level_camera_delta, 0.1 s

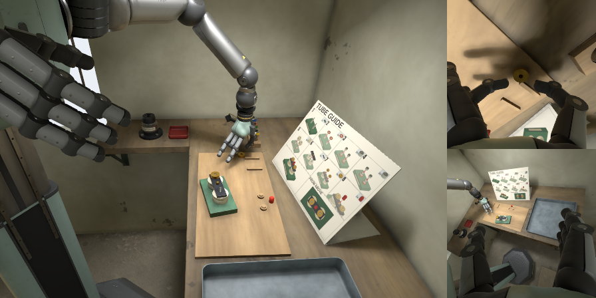R -142 124 290, 66 61 45, 44 17 -88, 126, tips 0 -75 145, 23 74 147, 0 74 147, -23 74 147. L 93 651 956, -1 100 0, 76 1 66, 39, tips 0 29 129, 23 -103 129, 0 -28 130, -23 -97 134. Base. Camera 695, 1 56 83, 100 -3 0

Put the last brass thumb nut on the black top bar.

R499500500500500500500 L499501499500500499500t500501500i500500500m500500500r500495495 B500500500
